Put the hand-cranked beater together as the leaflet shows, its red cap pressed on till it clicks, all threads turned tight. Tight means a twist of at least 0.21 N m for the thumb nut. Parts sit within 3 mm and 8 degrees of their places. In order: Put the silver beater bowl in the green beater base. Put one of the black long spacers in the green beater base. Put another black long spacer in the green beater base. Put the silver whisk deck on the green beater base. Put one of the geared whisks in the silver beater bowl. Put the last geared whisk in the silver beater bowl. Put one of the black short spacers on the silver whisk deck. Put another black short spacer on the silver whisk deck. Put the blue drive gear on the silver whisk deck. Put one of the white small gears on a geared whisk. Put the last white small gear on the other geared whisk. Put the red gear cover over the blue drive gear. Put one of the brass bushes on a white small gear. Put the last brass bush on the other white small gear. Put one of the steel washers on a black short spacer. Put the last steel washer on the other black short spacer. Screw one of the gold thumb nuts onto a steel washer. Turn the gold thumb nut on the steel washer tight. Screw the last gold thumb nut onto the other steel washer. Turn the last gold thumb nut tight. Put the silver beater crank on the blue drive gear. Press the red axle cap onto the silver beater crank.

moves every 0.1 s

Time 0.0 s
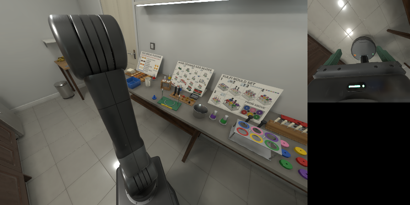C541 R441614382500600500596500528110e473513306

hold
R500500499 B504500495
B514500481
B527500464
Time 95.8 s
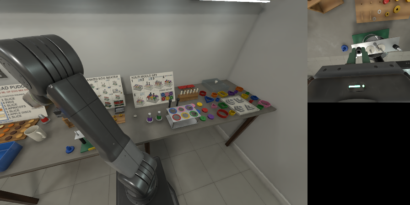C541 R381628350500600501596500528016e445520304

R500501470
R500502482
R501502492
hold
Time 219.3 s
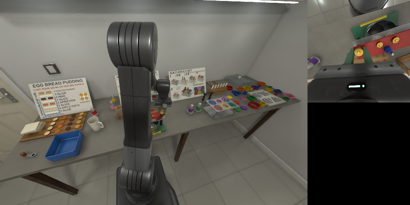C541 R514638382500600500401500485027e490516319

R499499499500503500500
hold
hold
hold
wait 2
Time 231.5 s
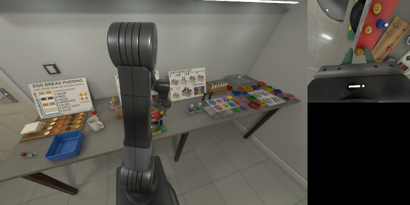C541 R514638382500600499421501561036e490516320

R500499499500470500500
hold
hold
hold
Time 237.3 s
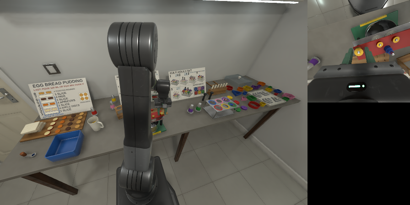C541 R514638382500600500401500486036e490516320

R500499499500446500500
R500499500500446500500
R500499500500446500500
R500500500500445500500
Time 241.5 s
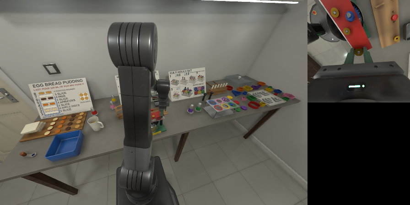C541 R514638383500600500513500599027e490516320

R500501500500555500500
R500501499500554500500
R500501499500554500500
R500501499500555500500
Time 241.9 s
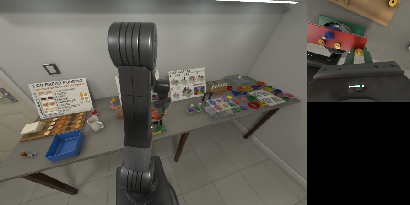C541 R514638383500600500581500559027e490516320

R500501499500555500500
R500501499500554500500
R500501499500554500500
R500500499500555500500
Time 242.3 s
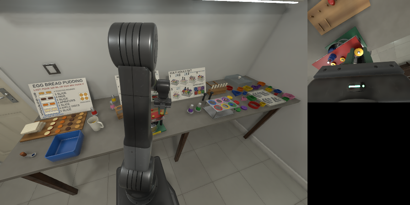C541 R514638383500600500599500483027e490516320

R500500499500553500500
R500500499500542500500
R500500499500530500500
R500500499500525500500
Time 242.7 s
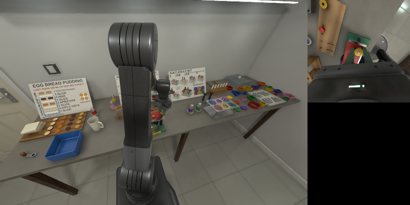C541 R514638383500600500573500431025e490516320

R500500499500497500500
hold
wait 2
R499499499500499500490
R499499499500501500500
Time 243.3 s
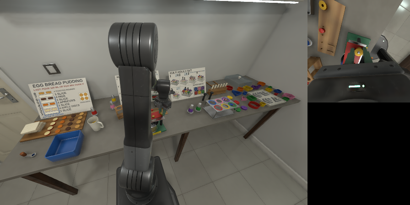C541 R514638383500600500571500429025e490516320

R499499499500512500500
R500499499500525500500
R500499499500522500500
hold
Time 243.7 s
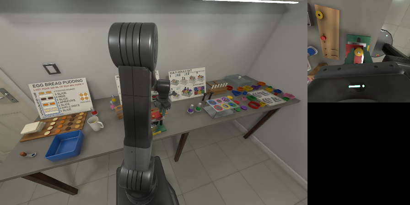C541 R514638383500600500553500415026e490516320

hold
hold
hold
R500500499500502500516
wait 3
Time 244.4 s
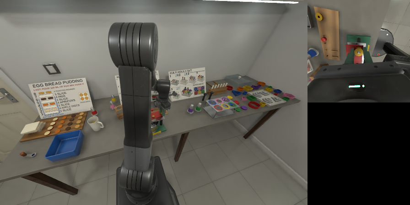C541 R514638383500600500552500414027e490516320

hold
R499499500
hold
hold
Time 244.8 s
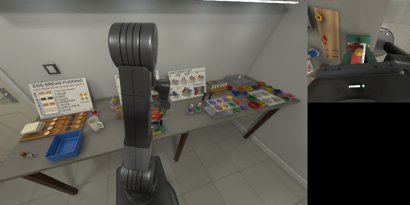C541 R514638383500600500551500414042e490516320

hold
R500493499
R500485501500498500500
R501480512500490500500
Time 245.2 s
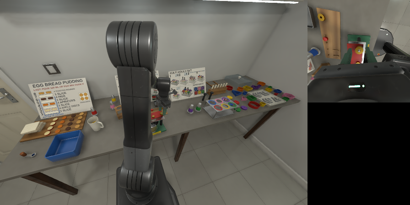C541 R514635383500600500552500414042e490515318

R501481524500480500500
R502488537500471500500
R503495545500464500500
R504502549500461500500
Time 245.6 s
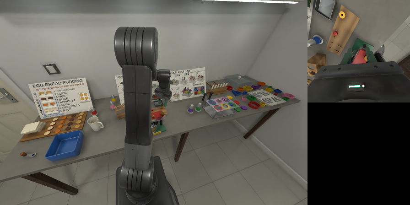C541 R515630401500600499586500449042e490518326

R504507549501461500500
R504514548501461500500
R504520546501462500500
R503529540501468500500
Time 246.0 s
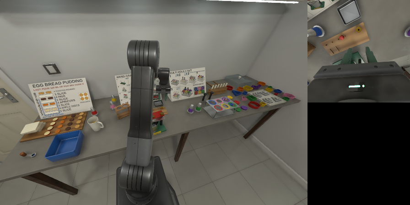C541 R517637422500600500600500503042e492528345

R503535532501474500500
R502539521501482499500
R501539512501489499500
R500530505501495500500
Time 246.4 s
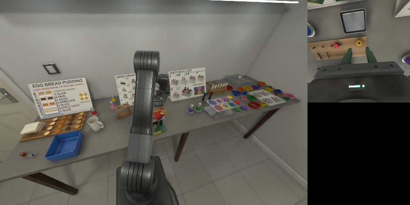C541 R517652430500600500596500526042e493539359

R500519501
R500509499
R499502498500500500500
R499499498
hold
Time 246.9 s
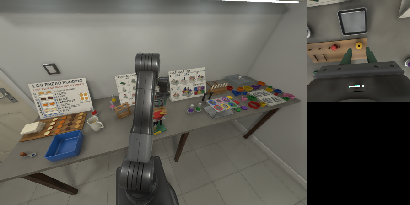C541 R517658431500600500596500528042e494542362

hold
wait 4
R499504499
R500510499
R500517499
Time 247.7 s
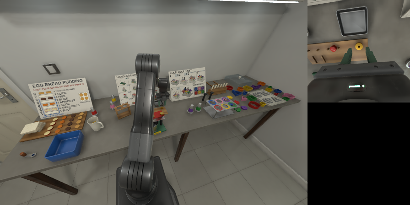C541 R518661431500600500596500528042e494543363

R500521499
R499518499
R499512499
R500507499
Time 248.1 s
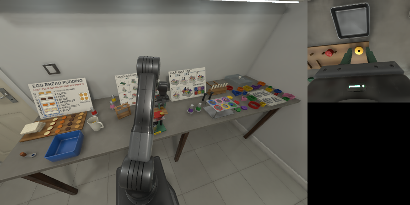C541 R517668431500600500596500528042e494546366

R500504499
hold
R499500499
R499499499500500500460
R499499499500500500460
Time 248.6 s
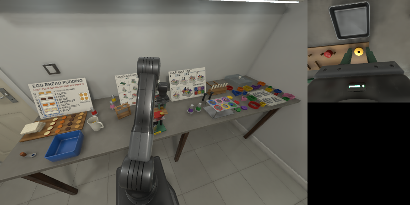C541 R518669431500600500596500528042e494547367

R500499499501500500460
R500499499501500500471
hold
hold
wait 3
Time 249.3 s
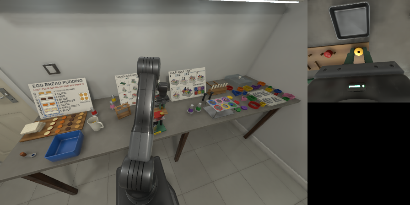C541 R518669431500600500596500528027e494547367

R499492499
R499483499
R499470498
R498458497500498500500
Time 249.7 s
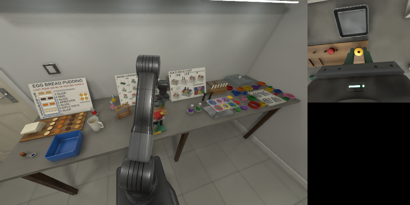C541 R517662430500600500596500528027e494544363

R495449493500493500500
R491447487500486500500
R484450478499477499500
R479456470499470499500
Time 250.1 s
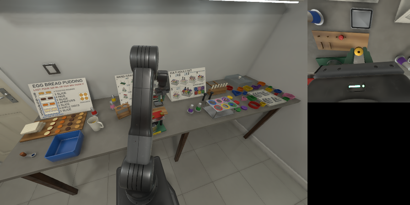C541 R514641425500600500588500547027e491532350

R475466466500465500500
R474475464500462501500
R474483463499460500500
R474489463499460500500
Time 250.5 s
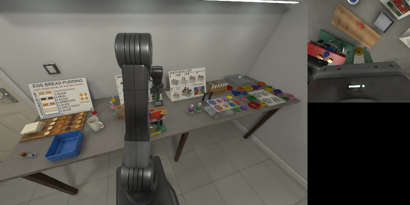C541 R503629410500600500549500587027e486521333

R474493463500461500500
R474495462500461501500
R474497462500461501500
R474499463500461500500
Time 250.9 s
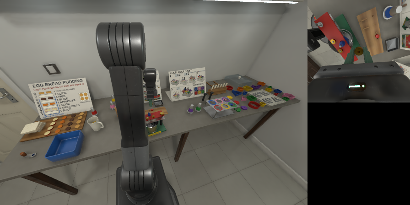C541 R494627396500600500499500600027e483515318

R474499463500461500500
R474499463499461500500
R475500463499461500500
R475500464499461500500
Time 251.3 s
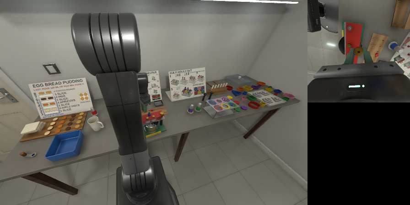C541 R483627380501600500443500582027e481512305

R478502468500465501500
R482504473500472501500
R488506482499481500500
R493506491499489500500
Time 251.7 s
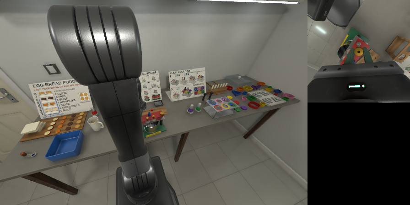C541 R474629366501600500410501544027e482511296

R497504496
R499501499500499501500
hold
hold
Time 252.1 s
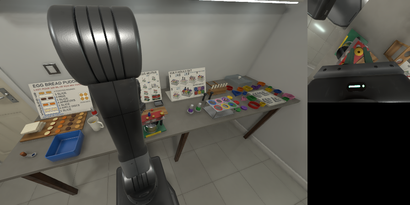C541 R473630365500600499408500540027e482511296

hold
hold
R500500500
R501501500
hold
R500500500
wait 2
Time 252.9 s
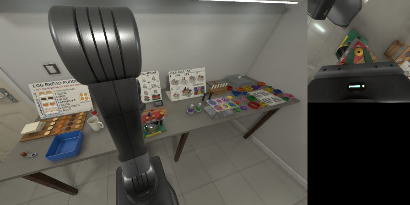C541 R473630366500600499408500540027e482511297

R500503500
R501508500
R501510500
R501509499
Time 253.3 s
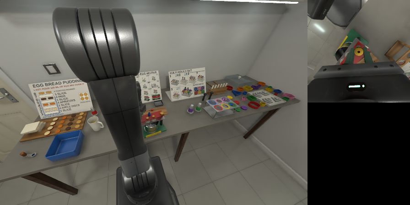C541 R473633366500600499408500540027e481511299

R500505499
hold
hold
R499502499500500500500
R499505499
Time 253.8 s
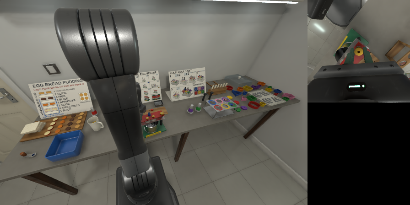C541 R473635366500600500408500540027e480511300

R499506500
R500506499
hold
R499501499
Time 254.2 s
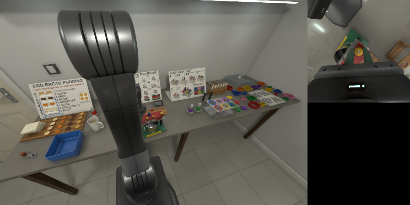C541 R473637366500600500408500540027e480512302

hold
hold
R500500500
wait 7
R499500500500508500500
R499500499500519500500
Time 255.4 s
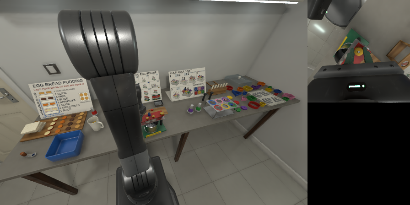C541 R473637366500600499410500544027e480512302

R499501500500533500500
R499501500500545500500
R499501500500551499500
R499501500500553499500
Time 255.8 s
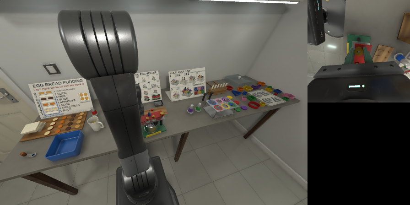C541 R473637366500600500452500588027e480512302

R499500500500553500500
R499500500500552500500
R499500501500552500500
R499500501500553500500
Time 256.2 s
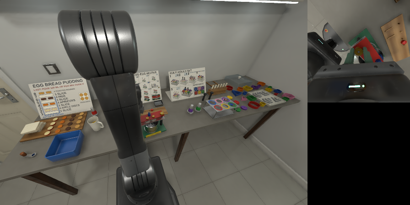C541 R473637366500600499528500596027e480512303

R499500501500553500500
R499500501500552500500
R499500501500552500500
R499500501500553500500
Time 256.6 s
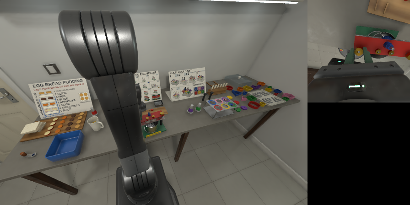C541 R473637366500600499583500556027e480512303

R500500501500553499500
R500500501500552499500
R500500501501552499500
R500500501501553499500
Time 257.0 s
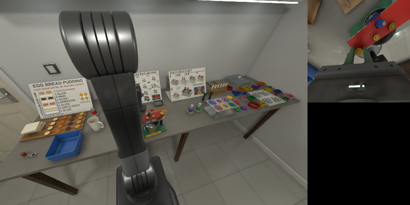C541 R473637366500600499598500482027e480512303

R500500500500553499500
R500500500500552500500
R500500500500552500500
R500500500500552499500
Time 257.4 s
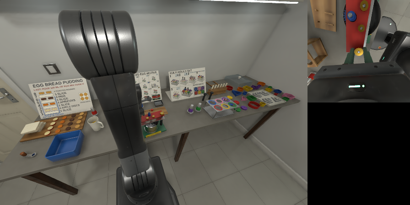C541 R474637366500600499548500412027e480512303

R500500500500552499500
R500500500500552500500
R500500499500552500500
R500500499500552500500
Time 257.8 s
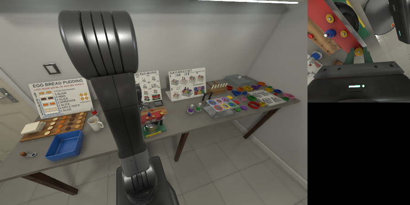C541 R474637366500600500472500404027e480512302

R500500499500552500500
R500500499500549499510
R500500499500531499500
R500500499500512500500
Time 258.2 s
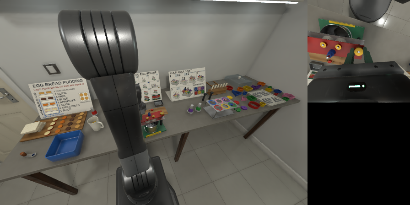C541 R474637366500600499419500441028e480512302

hold
hold
hold
hold
R500499500500477500500
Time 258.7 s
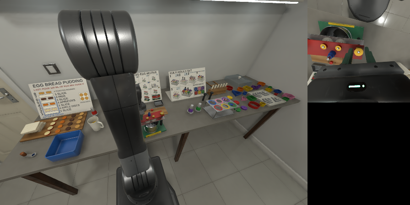C541 R474637366500600500420500440037e480512302

R500499500500454500500
R500500501500446500500
R500500501500446500500
R500500500500446501500
